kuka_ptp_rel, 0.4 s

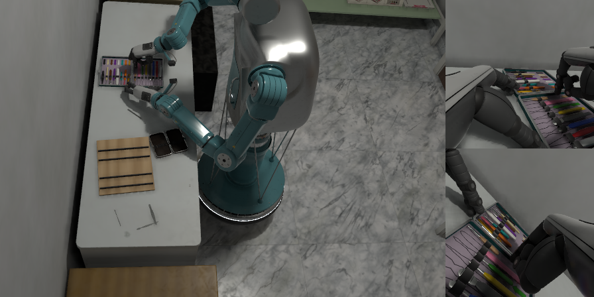R joints 55 43 -74 122 2 -82 75, 512 -167 206, 27 -9 -96, 96 0 28, 0, tips 21 44 81, 17 48 125, 6 43 75. L joints 23 13 -40 104 26 -39 56, 482 -62 199, 1 -82 -57, -100 4 -8, 96, tips 15 12 123, 21 -106 124, 4 -106 125. Torso joints 255. Base. Camera 435 1192 1598, -15 -56 -82, -99 7 13

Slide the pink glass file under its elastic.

R: PTP_REL {A1 -1.07, A2 9.74, A3 -0.53, A4 2.55, A5 0.57, A6 7.07, A7 1.90}
L: PTP_REL {A1 0.04, A2 0.09, A3 -0.02, A4 -0.18, A5 0.21, A6 0.19, A7 -0.08}
